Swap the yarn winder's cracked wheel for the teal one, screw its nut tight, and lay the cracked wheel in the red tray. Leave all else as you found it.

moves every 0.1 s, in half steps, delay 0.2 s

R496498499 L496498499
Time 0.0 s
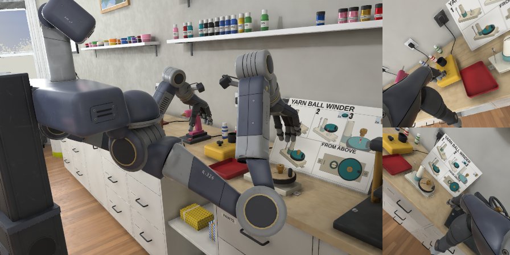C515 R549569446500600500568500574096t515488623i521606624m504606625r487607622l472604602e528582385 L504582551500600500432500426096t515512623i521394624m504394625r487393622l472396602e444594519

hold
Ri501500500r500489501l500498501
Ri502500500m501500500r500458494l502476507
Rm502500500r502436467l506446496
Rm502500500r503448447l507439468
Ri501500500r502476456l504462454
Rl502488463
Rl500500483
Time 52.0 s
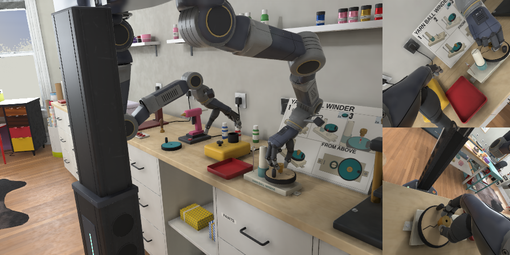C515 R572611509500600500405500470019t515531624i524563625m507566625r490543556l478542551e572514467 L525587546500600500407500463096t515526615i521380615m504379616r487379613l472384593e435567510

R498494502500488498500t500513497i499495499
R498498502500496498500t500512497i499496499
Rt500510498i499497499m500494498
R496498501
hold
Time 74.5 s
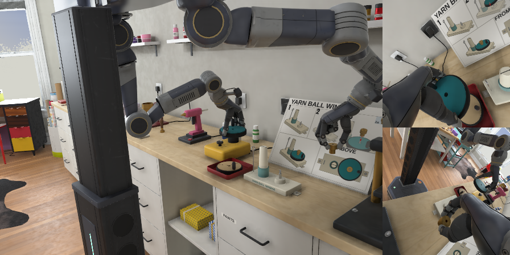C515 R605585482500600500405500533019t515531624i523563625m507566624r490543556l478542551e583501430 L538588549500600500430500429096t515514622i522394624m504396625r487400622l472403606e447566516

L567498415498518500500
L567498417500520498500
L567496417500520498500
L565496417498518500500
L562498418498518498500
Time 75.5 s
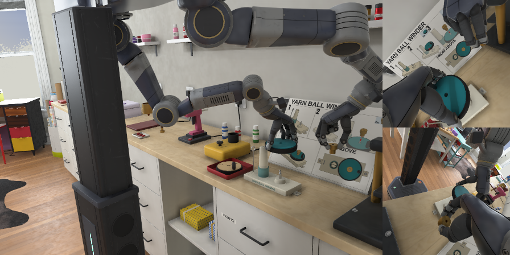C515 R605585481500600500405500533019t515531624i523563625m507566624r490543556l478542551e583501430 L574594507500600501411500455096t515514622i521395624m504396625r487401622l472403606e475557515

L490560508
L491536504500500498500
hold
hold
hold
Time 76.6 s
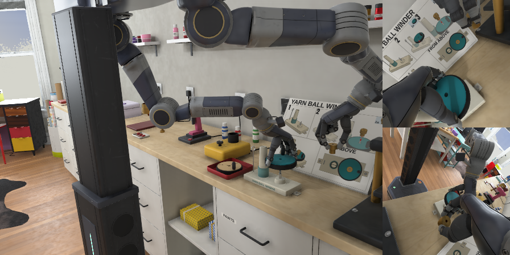C515 R605585482500600500405500533019t515531624i523563625m507566624r490543556l478542551e583501430 L573606508500600500411500455096t515514622i521395624m504396625r487401622l472403606e472559515

L496508499
L496516501
L496512501
hold
hold
hold
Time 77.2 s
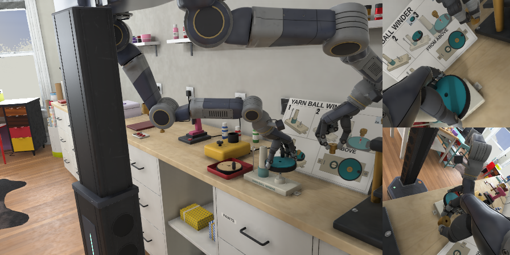C515 R605585482500600500405500533019t515531624i523563625m507566624r490543556l478542551e583501430 L572609508500600500411500455096t516514622i521395624m504396625r487401622l472403606e471559515

L498504502500500502500
L500512502497500504500
L500510502
L498504502t500443501
Ri500495498m499491497 L498504502
L496510499
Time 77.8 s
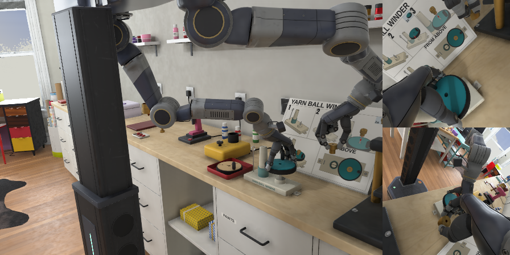C515 R605585482500600500405500533019t515531624i523563625m507566624r490543556l478542551e583501430 L573611508498600499411498455096t516514622i521395624m504396625r487401622l472403606e472558515

L496514499
L496516499
L498516500
L498516502
L498516500
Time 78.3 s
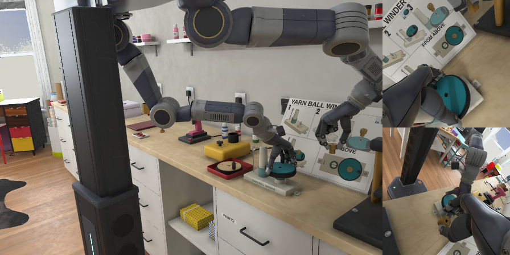C515 R605585482500600500405500533018t515531624i524563625m506566625r490543556l478542551e583501430 L573615508498600499411498455096t516514622i521395624m504396625r487401622l472403606e472558515

L496516499
L496512499
L496508499
Lt499443501i497531504m502521500
hold
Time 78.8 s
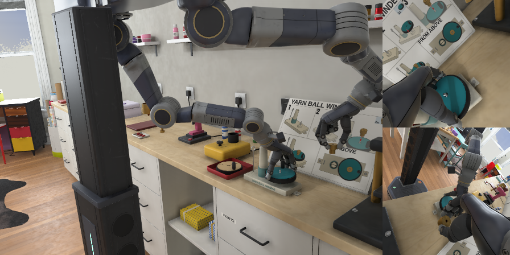C515 R605585482500600500405500533018t515531624i524563625m506566625r490543556l478542551e583501430 L573620508498600499411498455096t516514622i521395624m504396625r487401622l472403606e473558515

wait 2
L496500501t499458505i498523505m502516501r501505501
Lt499486504i499508502m501505501r500502500
Lt500501500i500500499m500499500r500499500l500499500
Lt500501500i500499499m500497500r500497500l500498499
Lt500502499i500495497m500496499r500496500l500497499
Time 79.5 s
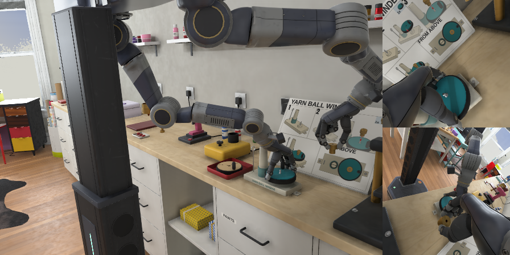C515 R605585482500600500405500533018t515531624i524563625m506566625r490543556l478542551e583501430 L573620509499600499411498455096t515517621i521394624m504396626r487401622l472403606e473558515

Lt500502498i500496497m500495498r500495500l500496498
Lt500506496i500487492m500491495r500486495l500487492
L496500499t500503497i500487491l500488492
Lt502501499i500487490
Lt501499500i500501498l500496497
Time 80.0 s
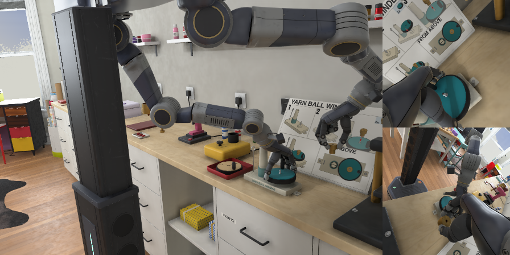C515 R605585482500600500405500533018t515531624i524563625m506566625r490543556l478542551e583501430 L572620509498600499411498455096t515523618i521383619m504387621r487387618l472392600e473558515

Lt499499501i500505503
Lt499500500l500499499
hold
hold
L498496500
